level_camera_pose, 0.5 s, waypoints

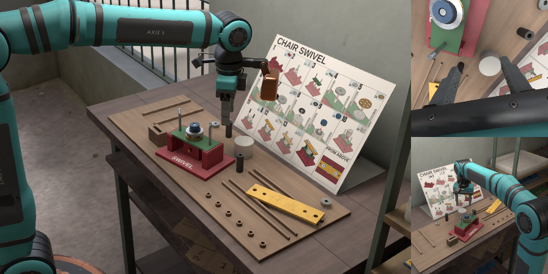R 60 615 1131, 0 100 0, 19 0 98, 63. Camera 757, 0 52 86, 100 0 0
R515654533500600500519500598063

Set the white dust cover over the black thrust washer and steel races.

R527669534501600500480500598066
